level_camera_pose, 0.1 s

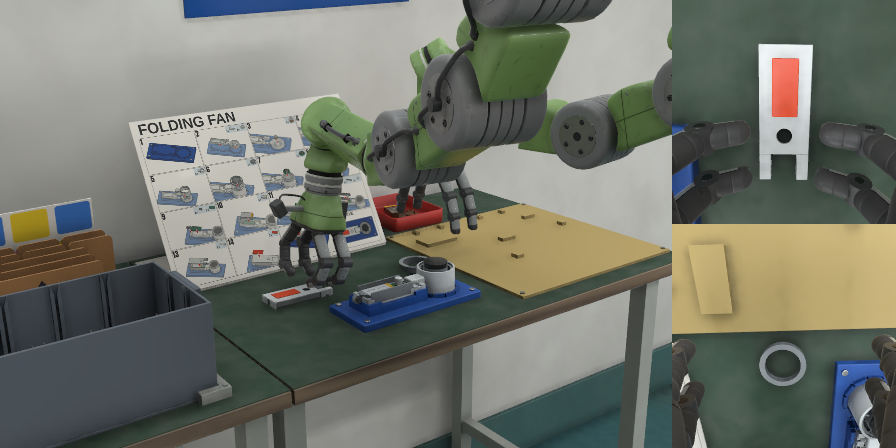R 159 455 1444, 0 100 0, 54 0 -84, 126, tips 19 -74 147, 18 74 147, -18 74 147, -18 -74 147. L -57 524 1314, -16 98 -11, -55 0 83, 45, tips 19 31 131, 18 -30 131, -18 -30 130, -18 30 131. Base. Camera 1327, -1 31 95, 100 3 0
R540614611500600500554500416126t500500500i500500500m500500500r500500500 L486631578484598489445500583045t500500500i500500500m500500500r500500500 B500500500

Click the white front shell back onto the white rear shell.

L486634579483598489444500583045i500500499r500500499
